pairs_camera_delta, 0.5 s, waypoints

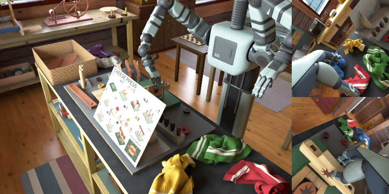R 53 -64 1337, 0 84 55, 52 47 -72, 15, tips 13 25 104, 21 52 105, 5 52 105, -9 35 47. L 443 -29 910, 1 83 55, 82 -32 48, 81, tips 13 10 103, 18 -89 104, 3 -89 105, -11 -90 102. Base. Camera 1633, 0 -84 -55

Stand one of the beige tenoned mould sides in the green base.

R: position x=+0 y=+11 z=+8 rotation rx=-0.1 ry=-0.3 rz=-0.9 grip=-15 thumb thumb_x=+2 thumb_y=+18 thumb_z=-6 index index_x=-2 index_y=-9 index_z=-3 middle middle_x=+0 middle_y=-10 middle_z=-4 ring ring_x=+0 ring_y=+0 ring_z=+1 | L: position x=+0 y=+0 z=+0 rotation rx=+0.1 ry=+0.0 rz=+0.0 | base forward=+0 left=+0 turn_left=+0.0
